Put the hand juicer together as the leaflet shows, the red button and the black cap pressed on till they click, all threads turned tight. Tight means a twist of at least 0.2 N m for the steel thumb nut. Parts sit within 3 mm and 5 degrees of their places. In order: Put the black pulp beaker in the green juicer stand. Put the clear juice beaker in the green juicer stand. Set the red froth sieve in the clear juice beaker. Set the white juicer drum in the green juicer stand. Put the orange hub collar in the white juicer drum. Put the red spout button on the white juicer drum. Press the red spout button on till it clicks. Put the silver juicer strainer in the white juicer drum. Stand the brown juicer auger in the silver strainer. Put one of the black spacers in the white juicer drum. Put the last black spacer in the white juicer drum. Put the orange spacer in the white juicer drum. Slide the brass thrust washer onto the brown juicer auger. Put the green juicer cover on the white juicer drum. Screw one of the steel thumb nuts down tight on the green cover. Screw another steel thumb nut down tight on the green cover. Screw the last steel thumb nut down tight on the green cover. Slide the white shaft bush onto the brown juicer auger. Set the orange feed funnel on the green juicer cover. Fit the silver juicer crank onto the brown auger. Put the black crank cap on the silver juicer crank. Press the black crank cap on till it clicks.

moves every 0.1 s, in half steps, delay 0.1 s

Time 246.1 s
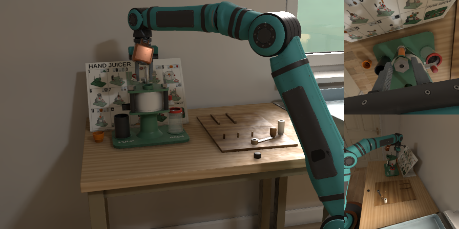C515 R473566614500600500599500517040

hold
hold
hold
R502498499500508500500
R502498499500546500491
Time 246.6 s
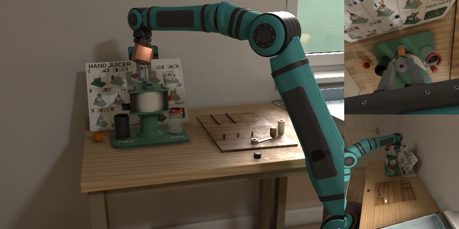C515 R473566614500600500599500517027

R502498499500592500500
R502498499500628500500
R502498499500644500500
R502498499500648500500
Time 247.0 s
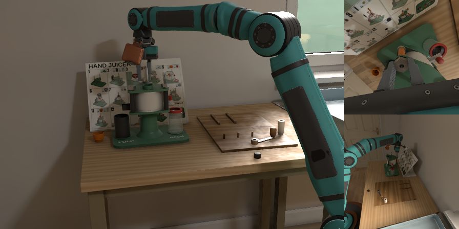C515 R473566614500600500598500479027

R501498497500650500500
R501498497500652500500
R501498497500652500500
R501496497500652500500
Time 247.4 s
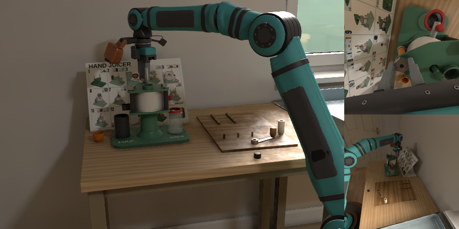C515 R473566614500600500551500414027

R502496499500652500500
R502496499500652500500
R502496499500652500500
R502496499500650500500
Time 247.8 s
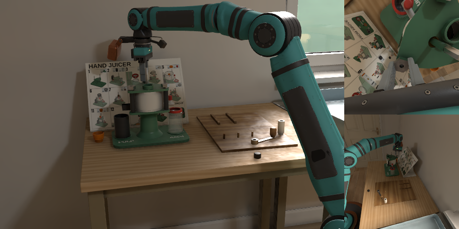C515 R473566614500600500461500408027

R502496499500650500500
R502496499500652500500
R502496499500652500500
R502496499500652500500
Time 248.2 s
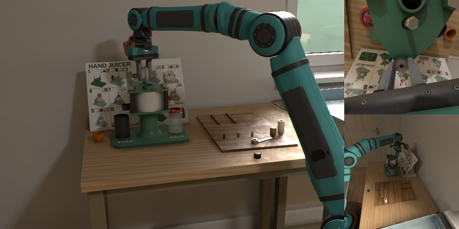C515 R473566614500600500406500467027

R502496499500652500500
R502496499500652500500
R502496499500652500500
R502496499500652500500
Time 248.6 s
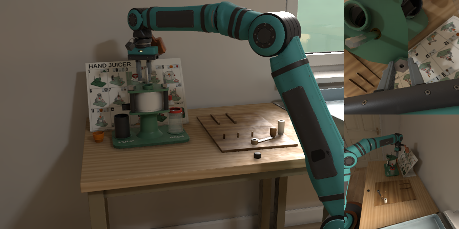C515 R473566614500600500408500538027

R502496499500650500500
R502496499500650500500
R502496499500648500500
R502496499500632500500
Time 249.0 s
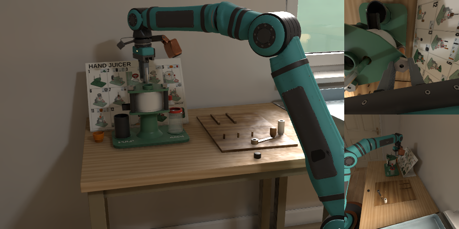C515 R473566614500600500466500594027

R502496499500606500500
R502496499500568500500
R502496499500536500500
hold
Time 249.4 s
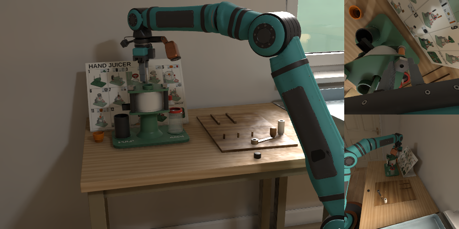C515 R473566614500600500529500596027

hold
hold
hold
R502496499500500500513
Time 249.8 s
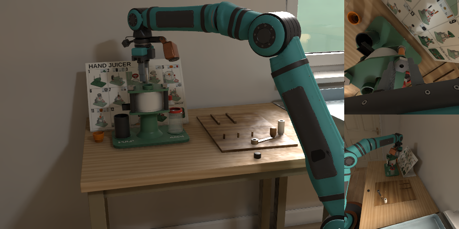C515 R473566614500600500535500594027

hold
hold
hold
R504496498500474500500
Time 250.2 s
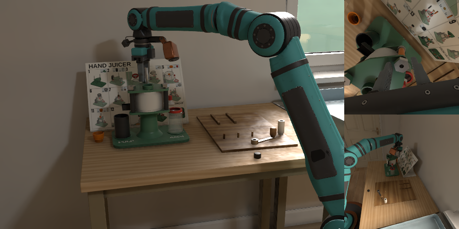C515 R473566614500600500535500594040

R504496498500430500500
R504496498500388500500
R501496497501362502500
R501496497501352502500
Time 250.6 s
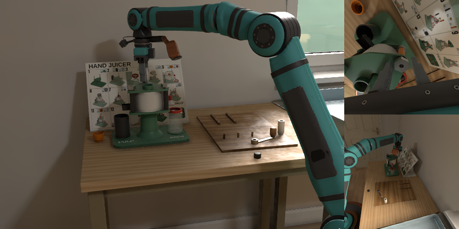C515 R473566614500600500507500600040

R501496497501350502500
R504496498500350500500
R504498498502350499500
R504498498502348499500
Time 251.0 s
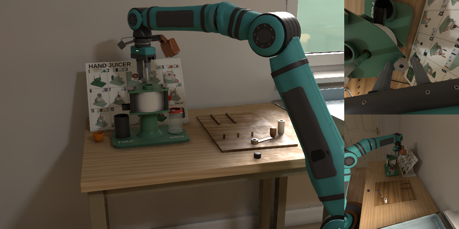C515 R473566614500600499432500573040

R502498499501348502500
R502496499501348502500
R502496499501350502500
R504496498500350500500
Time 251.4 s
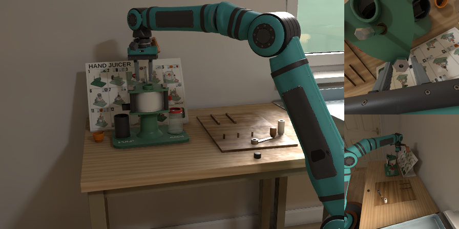C515 R473566614500600500400500499040

R504496498500350500500
R504496498500348500500
R502496499498348501500
R502496499498348501500
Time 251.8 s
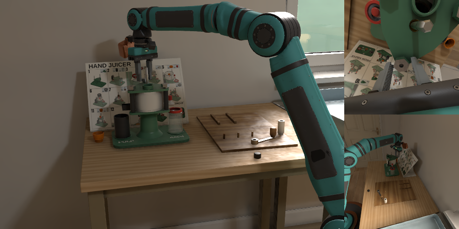C515 R473566614501600500433501425040

R502498499498350501500
R502498499501350502500
R504498498501348502500
R504496498500348500500
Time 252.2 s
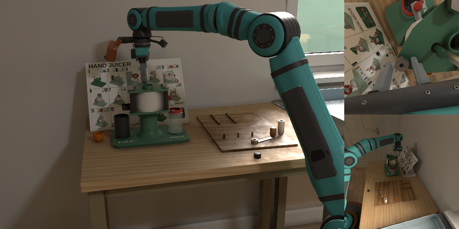C515 R473566614500600500510500401040

R504496498500348500500
R502496499500350500500
R502496499500350500500
R502496499499360498500
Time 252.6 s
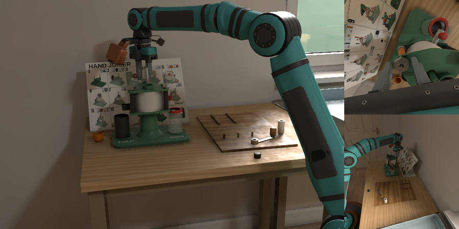C515 R473566614500600501581500441040

R502496499499380498500
R502498499499412498500
R502498499500448500500
hold
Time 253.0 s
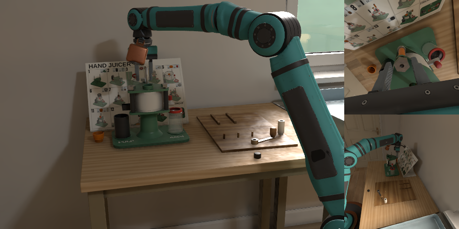C515 R473566614500600500600500507040

hold
R503496496500498500479
hold
hold
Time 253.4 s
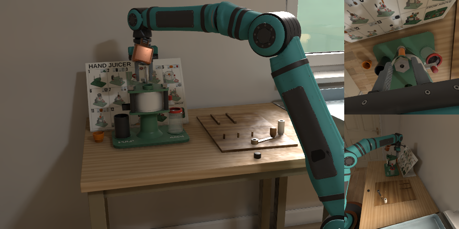C515 R473566614500600500598500517034

hold
R501496497500526500500
R501496497500570500491
R501496497500612500500
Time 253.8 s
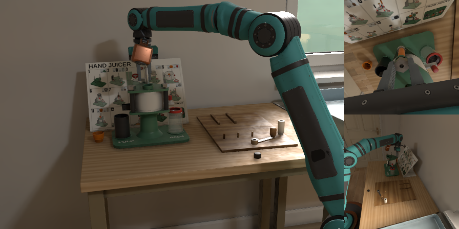C515 R473566614500600500599500511027

R501496497500638500500
R501496497500648500500
R501496497500652500500
R501496497500652500500
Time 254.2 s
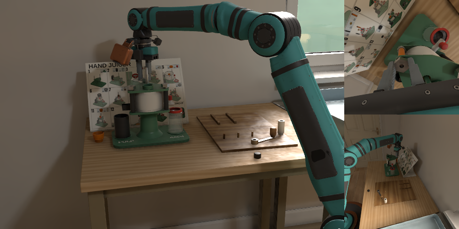C515 R473566614500600500582500443027

R501496497500654500500
R501496497500654500500
R501496497500654500500
R501496497500652500500
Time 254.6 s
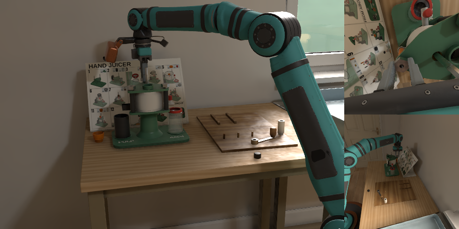C515 R473566614500600500512500401027

R499496498500652500500
R499496498500652500500
R500496500500654500500
R500496500500654500500
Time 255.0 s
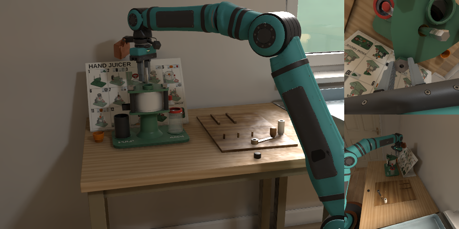C515 R473566614500600500435500424027

R500496500500654500500
R500494500500652500500
R500494500500652500500
R502494499500652500500
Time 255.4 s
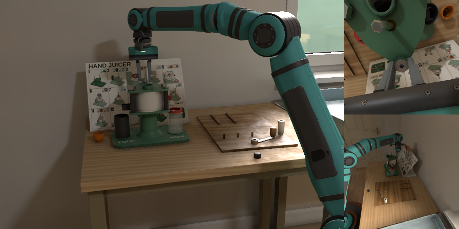C515 R473566614500600500400500497027

R502494499500654500500
R502494499500654500500
R502494499500654500500
R502494499500652500500
